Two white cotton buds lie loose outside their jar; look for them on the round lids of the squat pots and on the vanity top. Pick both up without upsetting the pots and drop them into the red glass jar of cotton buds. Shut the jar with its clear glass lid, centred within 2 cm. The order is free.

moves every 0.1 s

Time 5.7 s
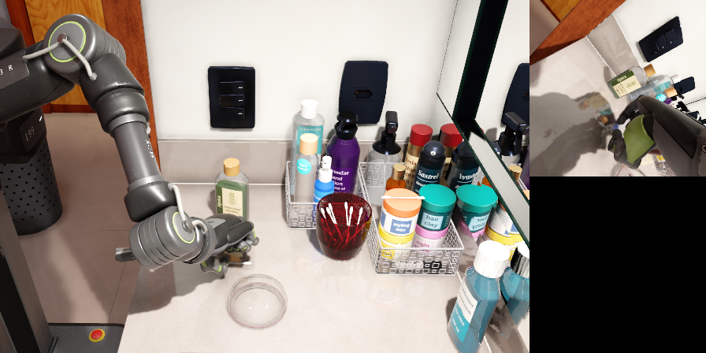C535 R488651409531595510531480593005t518536598i521565597m506550571r488546564l474544558e436573434

R499504503
R499504503
R499503503
R499502503
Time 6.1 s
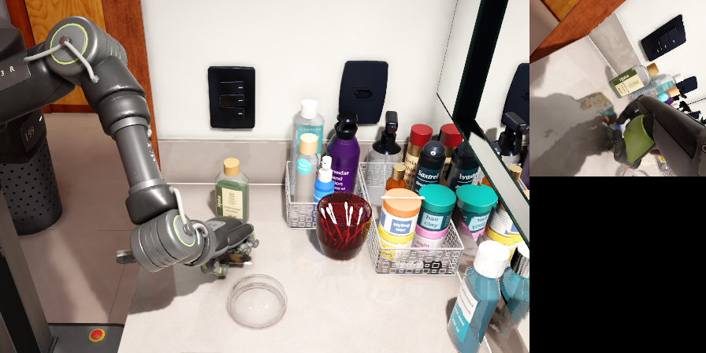C535 R488653410531595510531480593005t518536598i521565597m506550571r488546564l474544558e436573434

R499502503
R499502503
R500502503
R500502502
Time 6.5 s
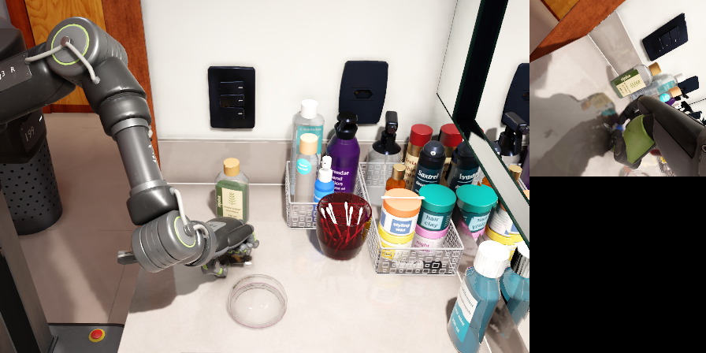C535 R489654411531595510531480593005t518536598i521565597m506550571r488546564l474544558e436574435

R499502502
R499502503
R499499501
hold
